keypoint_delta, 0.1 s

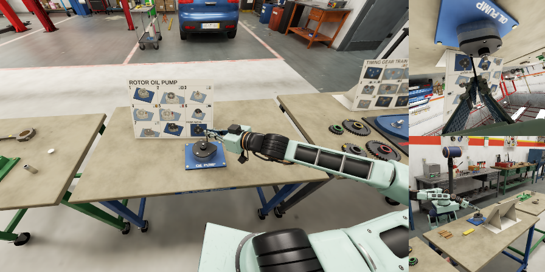R 21 461 437, -66 43 61, -67 1 -74, 4. Base. Head 12 48. Camera 601, 0 74 67, 100 0 0

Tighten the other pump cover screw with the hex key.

R500500501498500497504500504 B500500500 E499500
